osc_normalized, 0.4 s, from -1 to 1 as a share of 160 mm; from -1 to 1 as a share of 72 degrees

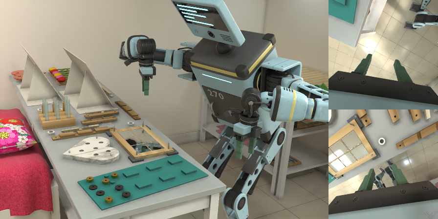R 374 -259 175, 0 0 -100, -51 -86 0, 48. L 385 335 87, 0 0 -100, -100 1 0, 62. Base. Camera 1507 1114 727, -63 -69 -34, -75 67 3

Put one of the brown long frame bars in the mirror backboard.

[-0.136, -0.510, -0.215, 0.000, 0.001, -0.383, 0.12, 0.000, 0.000, 0.000, 0.000, 0.000, 0.000, -0.11, 0.000, 0.000, 0.000]
